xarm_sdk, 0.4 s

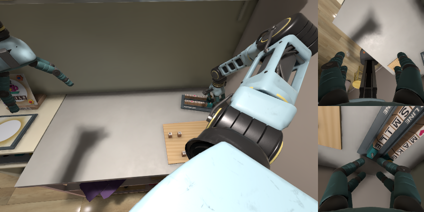R 218 -697 890, -10 -23 -97, 91 -41 0, 25, tips 18 -21 132, 19 21 131, -19 21 131, -19 -20 131. L 513 -31 1225, 0 0 -100, 0 -100 0, 112, tips 19 66 131, 19 -66 131, -19 -66 131, -19 66 131. Base. Camera 106 -61 1456, 44 -48 -76, -74 -68 0
right.set_servo_cartesian([218.0, -696.9, 890.1, 179.8, 14.3, 65.6])
right.set_gripper_position(194)
right.move_thumb(18.1, -21.0, 131.5)
right.move_index(18.6, 20.7, 131.2)
right.move_middle(-18.6, 20.7, 131.1)
right.move_ring(-18.6, -20.4, 131.1)
left.set_servo_cartesian([513.3, -30.6, 1224.9, -179.9, 0.2, 0.0])
left.set_gripper_position(850)
left.move_thumb(18.6, 66.1, 131.0)
left.move_index(18.6, -66.1, 131.0)
left.move_middle(-18.6, -66.1, 131.0)
left.move_ring(-18.6, 66.1, 131.0)
base.move(0.0, 0.0, 0.0)

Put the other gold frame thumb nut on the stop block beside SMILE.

right.set_servo_cartesian([206.7, -677.3, 889.2, 180.2, 12.2, 86.5])
right.set_gripper_position(193)
right.move_thumb(18.1, -20.9, 131.6)
right.move_index(18.6, 21.3, 131.2)
right.move_middle(-18.6, 20.8, 131.5)
right.move_ring(-18.6, -20.5, 131.6)
left.set_servo_cartesian([513.3, -30.6, 1225.0, -180.0, 0.1, 0.0])
base.move(0.1, 0.0, 0.0)
